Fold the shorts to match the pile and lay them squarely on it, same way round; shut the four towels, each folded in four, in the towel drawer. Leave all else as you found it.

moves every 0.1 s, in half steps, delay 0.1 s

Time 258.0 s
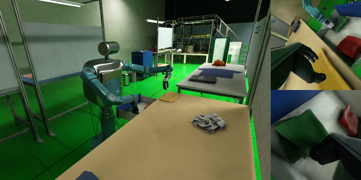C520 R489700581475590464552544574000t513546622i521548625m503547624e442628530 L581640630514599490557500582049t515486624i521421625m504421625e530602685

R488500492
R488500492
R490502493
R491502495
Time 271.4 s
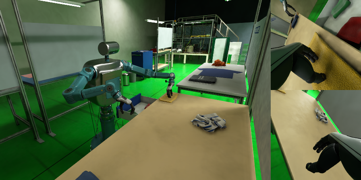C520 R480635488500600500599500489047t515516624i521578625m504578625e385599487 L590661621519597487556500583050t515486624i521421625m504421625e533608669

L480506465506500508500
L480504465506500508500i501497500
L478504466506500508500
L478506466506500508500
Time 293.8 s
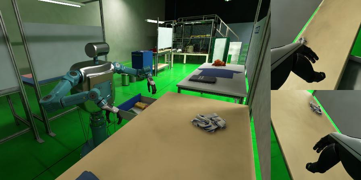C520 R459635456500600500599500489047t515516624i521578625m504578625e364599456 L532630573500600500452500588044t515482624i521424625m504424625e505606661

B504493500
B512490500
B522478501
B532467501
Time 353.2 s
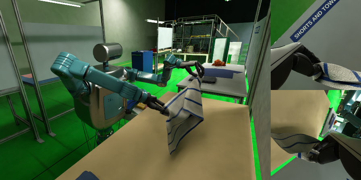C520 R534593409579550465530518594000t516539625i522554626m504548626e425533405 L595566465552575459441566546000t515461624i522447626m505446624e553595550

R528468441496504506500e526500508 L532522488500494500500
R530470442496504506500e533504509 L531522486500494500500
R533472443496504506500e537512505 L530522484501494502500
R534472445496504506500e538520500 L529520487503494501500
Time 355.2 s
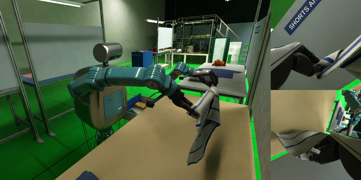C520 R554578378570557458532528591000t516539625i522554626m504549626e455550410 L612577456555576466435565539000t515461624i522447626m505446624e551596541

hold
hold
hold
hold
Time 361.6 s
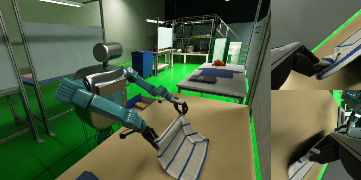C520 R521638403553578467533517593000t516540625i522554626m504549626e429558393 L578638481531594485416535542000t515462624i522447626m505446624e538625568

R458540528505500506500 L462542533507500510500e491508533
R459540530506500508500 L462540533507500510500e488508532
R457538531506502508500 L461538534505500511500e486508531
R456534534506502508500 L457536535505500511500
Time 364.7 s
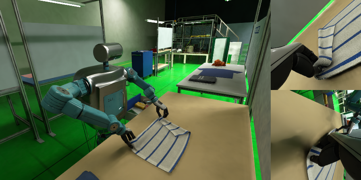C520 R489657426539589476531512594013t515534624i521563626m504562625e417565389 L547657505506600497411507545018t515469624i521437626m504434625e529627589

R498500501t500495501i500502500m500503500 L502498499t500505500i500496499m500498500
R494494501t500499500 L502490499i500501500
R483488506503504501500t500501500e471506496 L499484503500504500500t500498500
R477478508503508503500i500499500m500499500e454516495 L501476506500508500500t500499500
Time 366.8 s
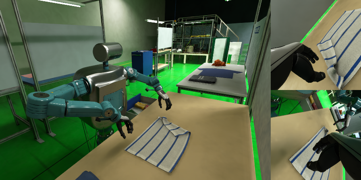C520 R483639430524595483549503587042t515519624i521576626m504575625e400569388 L551637505504600495435507576044t515482624i521423625m504423625e537612596

R529502529510504508500 L512500468500522500500
R532502531513504509500 L512500464500524500500
R533504533514504511500 L515500460500526500500
R536506534514504511500e562496506 L515498456500528500500
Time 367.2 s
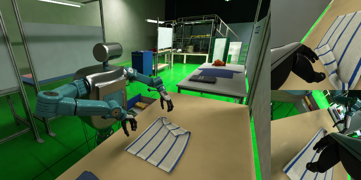C520 R488639437517598490551500586045t515517624i521577626m504577625e410568388 L553637498503600494448507585046t515483624i521423625m504423625e539613591

R539506537514506511500 L514500454500530500500
R539506537516506510500 L515500451500530500500
R539506537517506512500 L515500451498530501500
R538506535511504510500 L514500449499528498500
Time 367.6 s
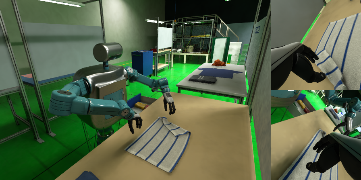C520 R496641445509600500554495584045t515517624i521577626m504577625e423569389 L556637489502600494467506594046t515483624i521423625m504423625e542615582

R539508537505502506500 L515500447501528497500
R540508539501502502500 L513502439500530496500
R542506538498502501500 L515506432500530496500
R541506536 L512510426500528496500
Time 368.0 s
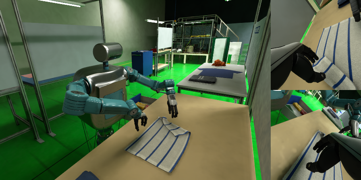C520 R504642453503600505557494582045t515517624i521577626m504577625e435570393 L559637477502600494488506599046t515483624i521423625m504423625e545615570

R541506536498502501500 L513512423502528495500
R541508536498502501500 L512516422502528495500
R543510535 L512518422502528495500
R543512535498502501500 L510522427500528496500
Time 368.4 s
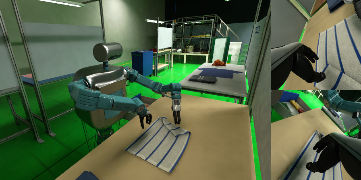C520 R513644461502600503558496582045t515517624i521577626m504577625e447569399 L562639461504600495509505599046t515483624i521423625m504423625e546614552

R542512533 L510524431499530494500
R539516532496502502500 L508528441499530494500
R536522530496502502500 L507528453502528495500
R528530522 L505530467502524495500
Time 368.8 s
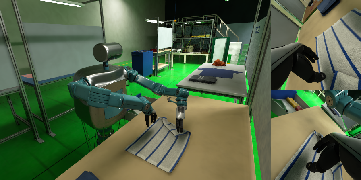C520 R521647468500600502559498581045t515517624i521577626m504577625e457570406 L564644446506600494531503595046t515483624i521423625m504423625e544610535

R514536511497502499500 L502532481500522496500
R503538503 L500538491500516496500
R502536499 L501542497
R502532499 L502544499
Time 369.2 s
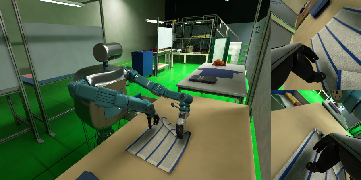C520 R525654471500600500559500580045t515517624i521577626m504577625e462573410 L565651441508600494546502589046t515483624i521423625m504423625e541608526

R500526500 L500538500
R500518500 L500526500
L501512502
hold
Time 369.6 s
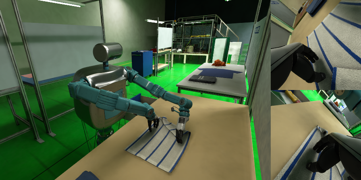C520 R525660471500600500560500580045t515517624i521577626m504577625e463577411 L565659441509599494546501589046t515483624i521423625m504423625e539610525

hold
hold
R498500501 L500502500
R498504501 L500504500
R500506500 L500506500
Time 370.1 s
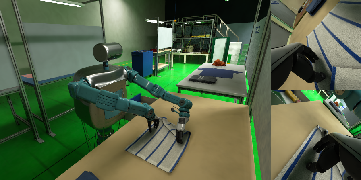C520 R525660471500600500560500580045t515517624i521577626m504577625e463577411 L565660441509599494546501589046t515483624i521423625m504423625e539610525

R500508500 L500508500
R500510500501498502500 L500508500498500501500
R500510500 L500510500
R500508500 L500510500
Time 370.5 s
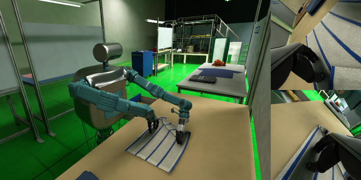C520 R525661471500600500559500581045t515517624i521577626m504577625e463578411 L565661441508599494546502589046t515483624i521423625m504423625e539611525

R498508501 L500508500
R498510501 L500508500
R500500500i500501500 L500500500
Rm500501501
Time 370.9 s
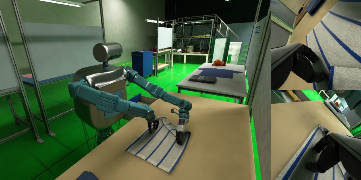C520 R525662471500600500559500581045t515516624i521576625m504577625e463579411 L565662441508599493546502589046t515484624i521423625m504423625e538611525

hold
Li501499500
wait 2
Rm500501500 L500502500
R499504498 L500504500i500500501
R499506498 L500506500t501500501
L500508500
R500506500
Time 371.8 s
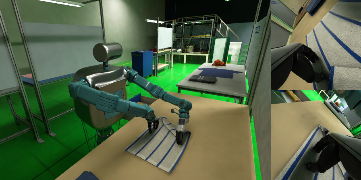C520 R525662471500600500559500581046t515517624i521577625m504577625e463579411 L565662441508599493546502589046t515484625i522423626m504423625e538611525

hold
L502510499
Rt500499501 Li499499500
Li499498499
Lt500500499
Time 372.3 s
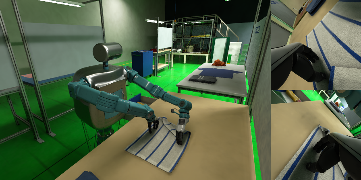C520 R525662471500600500559500581046t515517625i521577625m504577625e463579411 L565662441508599493546502589046t515484625i521423626m504423625e538611524

Rt501499500
Rt500505500i500497500m500497501 Lt500495499i500504500m500503500
Rt500506499i500495500m500495500 L500508500t500495500m500504500
Rm500495500 Lm500504500
Rt500506500i500495500m500495500 Lt500496500i501504500m500504500
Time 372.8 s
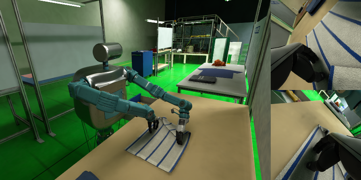C520 R525662471500600500559500581038t515521624i521573625m504573625e463579411 L565662441508599493546502589040t515481624i521425625m504426625e538611524

Ri500495500m500495500 Lt500496500i501504500m500504500
R499508498t500504500i500495500m500495500 Li500504500m500504500
Rt500505500i500495500m500495500 Lt500496500i500504500m500504500
R499506498t500506500i500495500m500495500 L501510502t501496500i500504500m500504500
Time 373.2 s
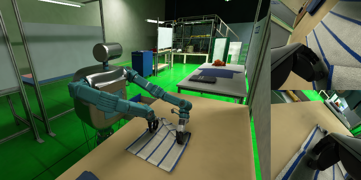C520 R525662471500600500559500581030t515523625i521568625m504568625e463579411 L565662441508599493546502589034t514478624i521429625m504430625e538611524

Ri500495500m500495500 Lt501496500i500504500m500504500
Rt501506500i500495500m500495500 Lt501496500i500504500m500505500
Rt501506499i500494500m500495500 Lt501496500i500504500m500505500
Rt501507499i500494500m500495500 Lt501496500i500504500m500505500
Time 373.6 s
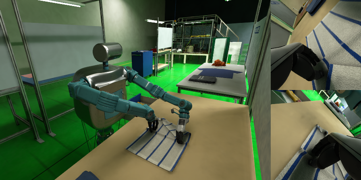C520 R525662471500600500559500581019t515529625i521563626m504562625e463579411 L565662441508599493546502589027t515475624i521433625m504435625e538611524

Ri500494500m500495500 Lt501495500i500504500m500505500
Rt500505500i500494500m500495500 Li500504500m500505500
R499508498t500505500i500493499m500495500 L501508502t500495500i500504500m500505500
Rt500506500i500492499m500494500 Lt500495500i500504500m500505500
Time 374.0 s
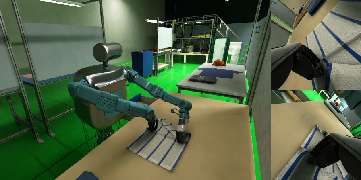C520 R525661471500600500559500581010t515532625i521558626m504557626e463579411 L565662441508599493546502589018t515472624i521437625m504441625e538611524

Rt500502499i500494499m500494499 Lt500495500i500504500m500505500
R499508498i500498499m500494499 L500510500t501495500i500504500m500506500
Rm500494499 Lt501494500i500504500m500506500
Rm500494499 Lt501493499i500505500m500507499
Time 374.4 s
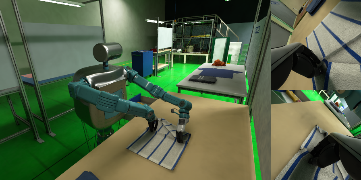C520 R525661471500600500559500581007t515531625i521554626m504552626e463579411 L565662441508599493546502589010t514468625i521441625m504446626e538611524

Rt501512497i499492497m501497498 L501510502t501498499i500505500m501507499
Rt503526491i498483493m501493496 Li500506500
Rt505538482i498476488m501489493 Li500507499m501502498
Rt505539480i499476487m501488493 L502510504i500507499m500501499
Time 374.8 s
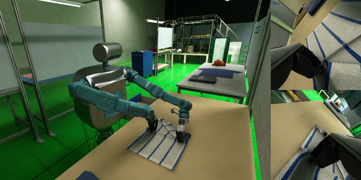C520 R525662471500600500559500581002t515533625i519551624m504549625e463579411 L565661441508599493546502589007t514469625i521445626m504450627e538611524

Lt501494499i500504499m500503499
Rt505539480 Lt502479493i499513494m500508496
Ri498476487m503489494 Lt504466486i498521489m501513493
Ri497475487 Lt506459480i497524486m502515491
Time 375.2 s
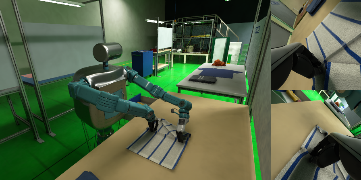C520 R525662471500600500559500581000t515534624i521551625m502548624e463579411 L565661441508599493546502589000t513467624i521451625m504452625e538611524

Rt505539480 Lm502514492
hold
Rt505540480m501488494
L501510502i497524487
Ri497476487
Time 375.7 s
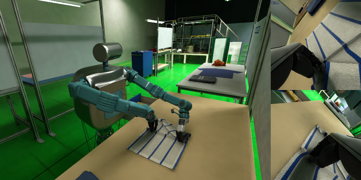C520 R525662471500600500559500581000t516534625i521549625m504548624e463579411 L565662441508599493546502589000t512465624i522451625m504452626e538611524

Rt505541480i497475487
Lt508462481
Rt505542479m502488493 L503510501
Rt505543479i497475486
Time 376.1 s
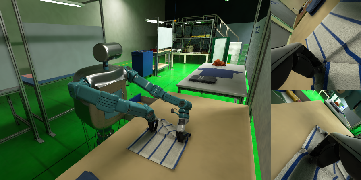C520 R525662471500600500559500581000t515533625i521549625m503547624e463579411 L565662441508599493546502589000t512465624i521451625m504452626e538611524

hold
hold
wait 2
L501508502
hold
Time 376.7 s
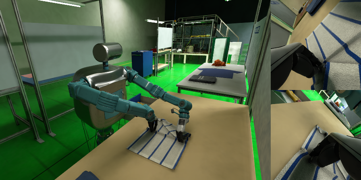C520 R525662471500600500559500581000t516533625i521549625m505547625e463579411 L565662441508599493546502589000t512465624i521451625m504452626e538611524

hold
L503510501
hold
hold
hold
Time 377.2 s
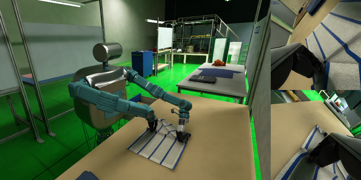C520 R525662471500600500559500581000t516533625i521549625m505547625e463579411 L565662441508599493546502589000t512465624i521451625m504452626e538611524

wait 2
R499496498 L503500501
R501486497 L503488501
R502474499502500499500 L503476501i497525486
R500466500501502497500 L500466500
R500462500 L500460500
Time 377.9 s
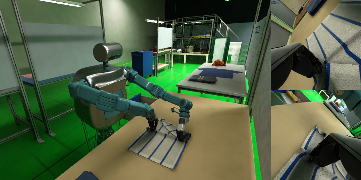C520 R525659471500600501559500581000t516533625i521549625m505547625e463577411 L565659441508599494546502589000t512464624i521451625m503452626e539611525

R500460500502500499500 L500458500
R500454500504500498500 L500454500
R500450500504500498500 L500450500
R498444501504500498500 L501446502498502501500
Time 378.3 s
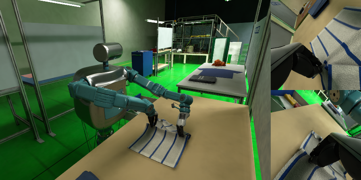C520 R525650471501600502559498580000t516533625i521549625m505547625e461572409 L565650441508599494546502589000t512464624i521451625m503452626e541608526

R496442502504500498500 L498444505
R495442504504500498500 L498442505498500501500
R495444504505500496500 L495442504496500502500
R494444505505500496500 L494442505496500502500
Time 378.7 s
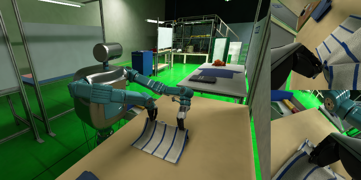C520 R525638471503600504559495580000t516533625i521549625m505547625e458566407 L565638442508599492546503589000t512464624i521451625m503452626e543604527

R494442505505500497500 L496442506496500500500
R494442507504500498500 L496442506
R496442506505500497500 L496444506496502502500
R496444506505500497500 L497442508496502502500
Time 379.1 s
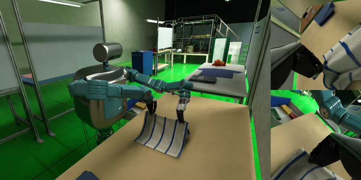C520 R523626473506600507559491580000t516533625i521549625m505547625e454561406 L564626443508599490546506588000t512464624i521451625m503452626e545601529

R497444508505500497500 L498444510496500502500
R501444511505500496500 L501442511496500502500
R501442513505500496500 L504442514497500503500e510470508
R503444516505500497500 L505444515497500503500
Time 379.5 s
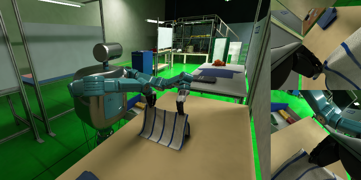C520 R523613474508599511559486580000t516533625i521549625m505547625e451556405 L564614445507599487547509588000t512464624i521451625m503452626e547596530

R506446517505500497500 L506446517496500502500
R507448521505500496500 L508446523496502502500
R510450526505500496500 L511450528496502502500
R514460535506500495500 L516460534495500503500
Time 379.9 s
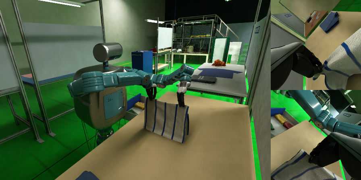C520 R524602478511598514559482579000t516533625i521549625m505547625e451552406 L565602449505599484547512588000t512464624i521451625m503452626e549591531

R519470542507500497500 L521470541495500503500
R525480544505500497500 L527480545495502504500
R528486542503500497500e526478537 L528486542
R527490538 L527490538498500501500
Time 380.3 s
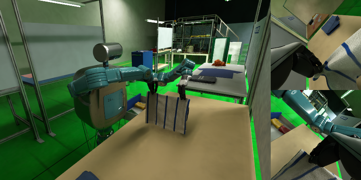C520 R528595486513597519558477578000t516534625i521549625m505547625e455550411 L569595457503598480547516587000t512464624i521451625m503452626e551589537

R522494534504500498500 L523492536498500501500
R521496530504500498500 L521498532498500501500
R519498527 L519498527498500501500
R515498524 L517498523498500501500
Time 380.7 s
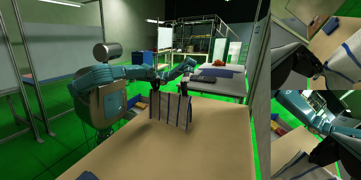C520 R533593494514597520558475578000t516534625i521549625m505547625e460547418 L574593464502598479547518586000t512464624i521451625m503452626e552588542

R513498518501500497500 L514500520
R507500510
R503500503 L503500503
R500500500
